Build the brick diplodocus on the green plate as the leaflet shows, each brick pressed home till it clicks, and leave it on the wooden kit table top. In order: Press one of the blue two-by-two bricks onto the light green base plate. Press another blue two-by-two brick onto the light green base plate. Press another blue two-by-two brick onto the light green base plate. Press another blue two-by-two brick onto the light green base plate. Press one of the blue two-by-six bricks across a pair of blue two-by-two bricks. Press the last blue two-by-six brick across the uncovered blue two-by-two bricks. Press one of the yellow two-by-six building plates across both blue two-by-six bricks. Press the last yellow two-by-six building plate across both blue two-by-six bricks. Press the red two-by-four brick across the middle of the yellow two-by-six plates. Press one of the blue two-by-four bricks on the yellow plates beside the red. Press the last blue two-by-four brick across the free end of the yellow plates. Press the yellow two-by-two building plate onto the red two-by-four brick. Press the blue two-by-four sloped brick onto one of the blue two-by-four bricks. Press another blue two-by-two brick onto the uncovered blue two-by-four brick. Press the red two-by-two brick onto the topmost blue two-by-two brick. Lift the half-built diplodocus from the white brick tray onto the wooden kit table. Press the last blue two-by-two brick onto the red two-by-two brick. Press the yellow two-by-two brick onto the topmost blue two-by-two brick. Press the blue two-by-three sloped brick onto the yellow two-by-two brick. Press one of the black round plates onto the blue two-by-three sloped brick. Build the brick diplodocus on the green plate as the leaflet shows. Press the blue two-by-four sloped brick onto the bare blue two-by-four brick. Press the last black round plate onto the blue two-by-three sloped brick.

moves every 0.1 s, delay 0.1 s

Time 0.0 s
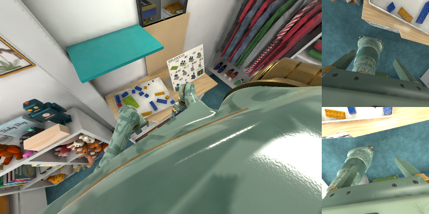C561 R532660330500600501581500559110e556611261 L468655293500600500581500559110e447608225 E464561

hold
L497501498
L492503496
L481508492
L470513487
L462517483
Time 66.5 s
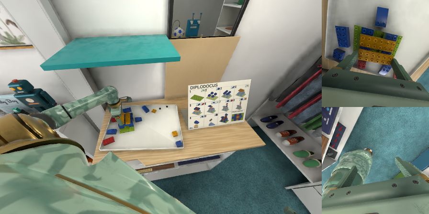C547 R598664232501600501586500448110e543614184 L434646358500600500522500402094e393578300 E531547

hold
L503501501500499500500
L504502502
L503502502
L501502501
L500503500
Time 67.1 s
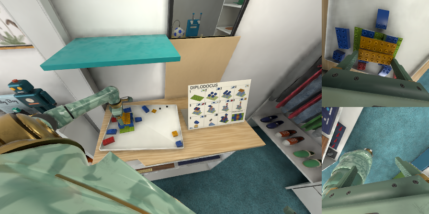C547 R598664232501600501586500448110e543614184 L435647359500600500523500403094e395579300 E531547

L500505499
L500506500
L500509499
L500512499
L500514499
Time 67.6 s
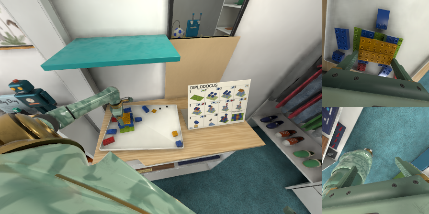C547 R598664232501600501586500448110e542614185 L435648360500600500522501403094e395580301 E531547

L500513499
L500513499
hold
hold
L500506499
L500500499501500499510
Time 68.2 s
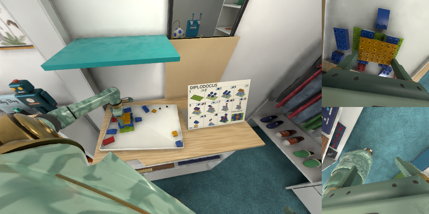C547 R597664232500600501586500448110e542614185 L435648360499600499522499403094e396580302 E531547

L500498500501500499509
L500497500
hold
L500498500
L500490504500499500500
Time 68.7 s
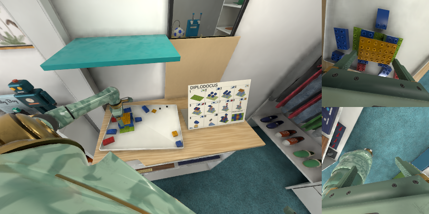C547 R598664232501600501586500448110e543614184 L435648359500600500522500403103e395579300 E531547

L500479509
L499471520500498500500
L498467530500497500500e510493519
L498466537500496500500e516495522
L498468539500495500500
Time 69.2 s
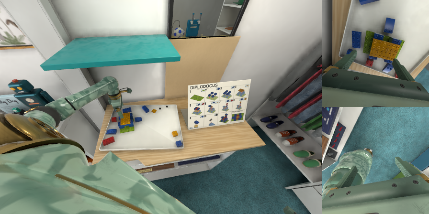C547 R598664232501600501586500448110e543614184 L434635369500600500526500403103e396575306 E531547

L497477540500495500500
L497491537500496500500
L499517526501497500500
L500539513
L500550504
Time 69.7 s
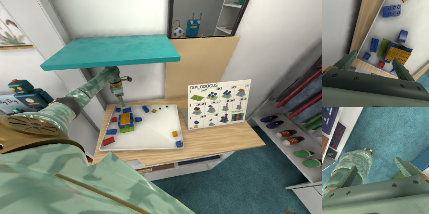C547 R598664232501600501586500448110e543614184 L433635386501600500533499406103e411577318 E531547

L500548500
L500540499
L500528499
L499518499
L499518499501500501460
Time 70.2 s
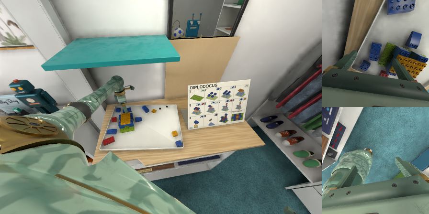C547 R597665232500600501586500448110e542614185 L433648388501600499533499406103e417582319 E531547

L499517499502500502460
L499516499503500502460
L498516500504499502470
hold
hold
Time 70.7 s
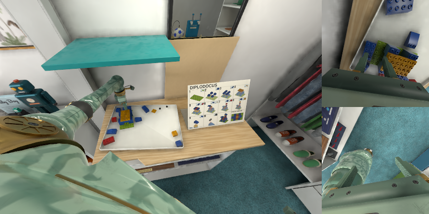C547 R597665232500600501586500448110e542614185 L433648388502600497533497406041e418582320 E531547

hold
hold
L497509501503500502500
L497502501
L497495501
L498491500
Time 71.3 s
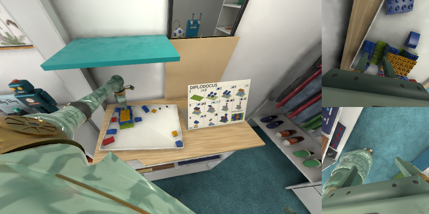C547 R598664232501600501586500448110e542614184 L433648387501600498533497406041e417582319 E531547

L500491499
hold
hold
hold
L497493492
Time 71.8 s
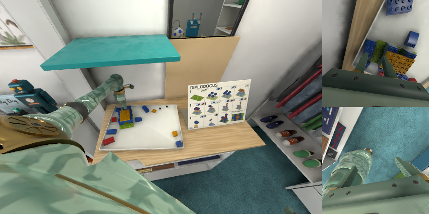C547 R598664232501600501586500448110e543614184 L433645387500600500533500406041e415581317 E531547

L495487481500499500500
L490489466500498500500
L488496455500497500500
L487503448500497500500e456487465
L487507445499497500500e460484465
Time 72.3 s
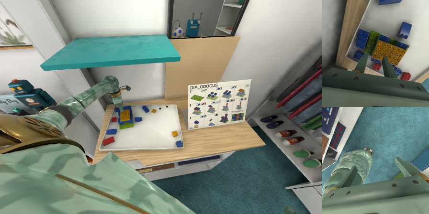C547 R598664232501600501586500448110e543614184 L429642372500600501536501407041e396577305 E531547

L487510445499497500500e465482466
L488511446499497500500e470482466
L488512446499497500500e475488463
L487512446499497500500e480495459
L487513448499497500500
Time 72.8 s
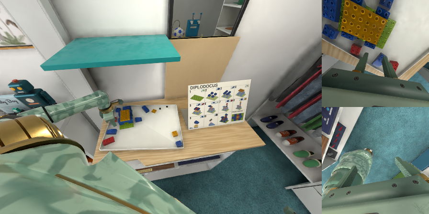C547 R598664232500600501586500448110e543614184 L423647344500600501541500409041e381570285 E531547

L487512452500497500500
L490511461500497500500
L493508472
L497505486
hold
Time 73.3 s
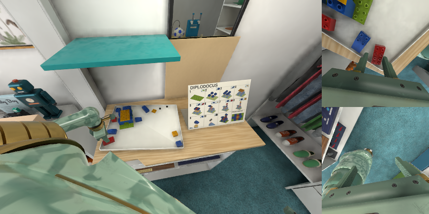C547 R598664232501600501586500448110e543614184 L418652324501600501545500411041e378571269 E531547

L500500500
hold
hold
L502501500
L504503501
L504505501
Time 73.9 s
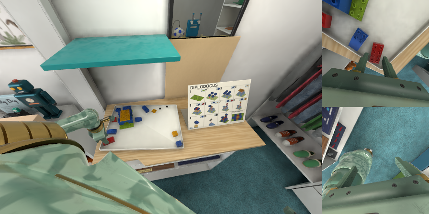C547 R598664232501600501586500448110e543614184 L419653323500600501545500411041e378571269 E531547

L502507500
L500508500
L500508499
L500505500
L500503500
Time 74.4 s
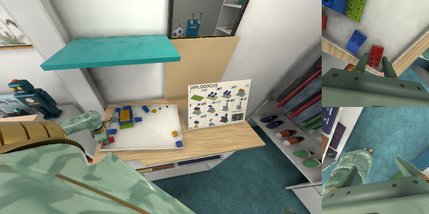C547 R598664232501600501586500448110e543614184 L419656323500600500545500411041e379573270 E531547

hold
hold
L500500500500500500460
hold
hold
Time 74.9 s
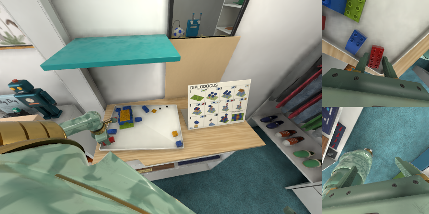C547 R598664232501600501586500448110e543614184 L419657324500600500545500411030e380574270 E531547

hold
L500498500
L501489503
L503478508500501500500
L508471520500503500500e498487522
L514471532499505500500e502487536
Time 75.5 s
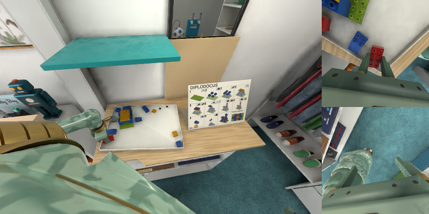C547 R598664232501600501586500448110e543614184 L420651326500600500544500410030e378570274 E531547

L517475543499507500500e507487547
L519481548500507500500e512487551
L519485549501507500500e517493547
L519488549501507499500e522505539
L519491548501507499500e528520531
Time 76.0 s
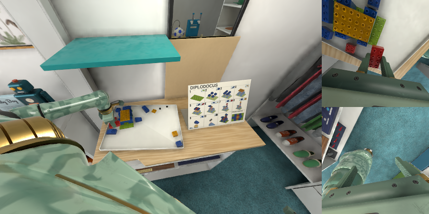C547 R598664232501600501586500448110e543614184 L429641349499600500533500406030e385566298 E531547

L518495546501507499500e532527526
L515501536501506500500
L511506524501504500500
L506508511501502500500
L503506503
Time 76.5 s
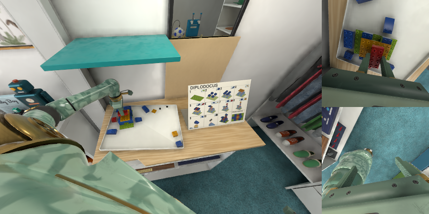C547 R598664232501600501586500448110e542614184 L436641367500600500524500403030e398577307 E531547

L501504500
L500503499
hold
hold
L500499500
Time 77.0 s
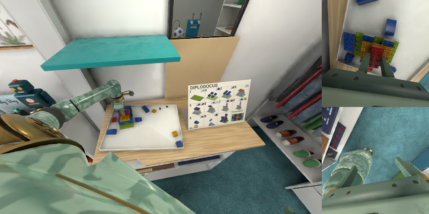C547 R598664232501600501586500448110e543614184 L436643368500600500523500403030e398578307 E531547

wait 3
L501500499
L501501499
L501502499
L500502500
L500503500
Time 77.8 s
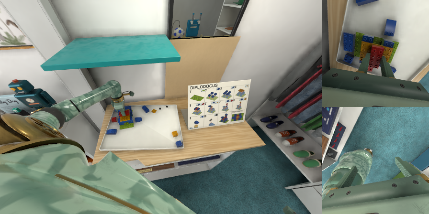C547 R598664232501600501586500448110e543614184 L436643367500600500523500403030e399578307 E531547

L500504500
L500505500
L500509499
L500512499
L500514499
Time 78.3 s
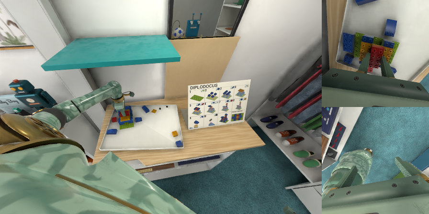C547 R598665232501600501586500448110e542614185 L436645368500600501523501403030e399579307 E531547

L500513499
hold
hold
L500505499
L500499499499500500510
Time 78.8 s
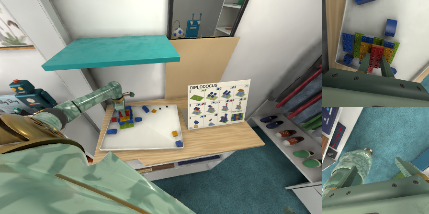C547 R598665232500600501586500448110e542614185 L436645368500600501523501403030e399579307 E531547

L500498499499500500509
hold
hold
L500497501
L503488503500499500500
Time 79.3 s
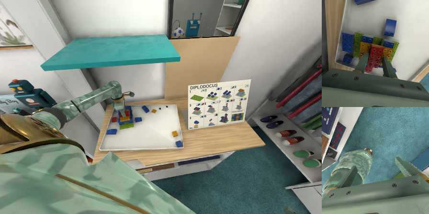C547 R598664232501600501586500448110e543614184 L436644367500600500523500403039e399578307 E531547

L509480507500496500500
L524485516500491500500
L538498525500486500500
L545511530500483500500
L544520530500483500527
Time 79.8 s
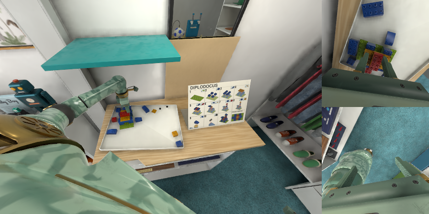C547 R598664232501600501586500448110e543614184 L448640376500600500538500407039e413581316 E531547

L543524528500483500500
L540525526500484500500
L533521521501488500500
L523516514501492500500
L511509507
